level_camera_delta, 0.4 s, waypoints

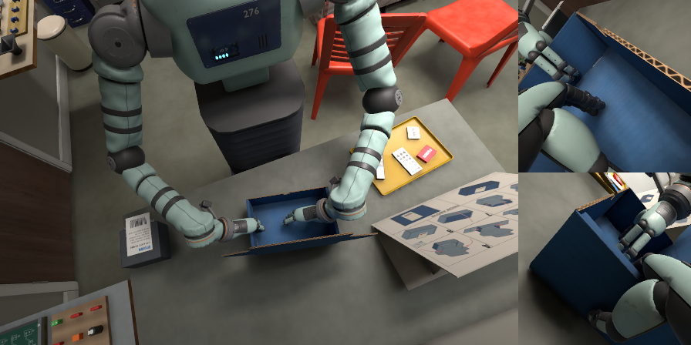R -106 778 124, 8 100 1, 99 -8 13, 5, tips 12 33 102, 15 50 104, 3 50 103. L 47 790 153, -3 100 -2, 99 3 15, 81, tips 13 9 103, 18 -88 105, 4 -90 105. Base. Camera 803, -10 93 37, 99 11 0

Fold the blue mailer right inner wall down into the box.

R500480497502500500508t500494500i499505500m500505500 L504516500502500498500t503496501i500499500m500499501 B500500500
